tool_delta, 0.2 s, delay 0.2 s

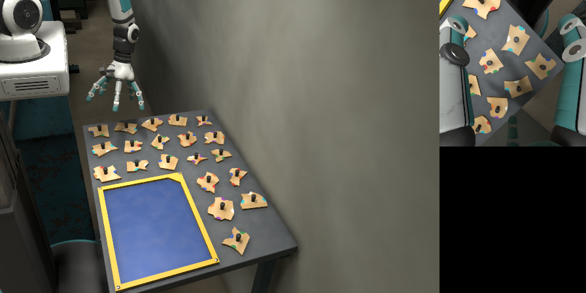R -319 734 1164, -15 94 -30, -20 27 94, 158, tips 0 -96 144, 92 -30 143, 57 78 143, -57 78 143, -92 -30 143. Base. Camera 1751, 5 62 79, 100 -9 0

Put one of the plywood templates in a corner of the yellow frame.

R445528505493495472488t500512503i483505504m489485504r511485504l517505504
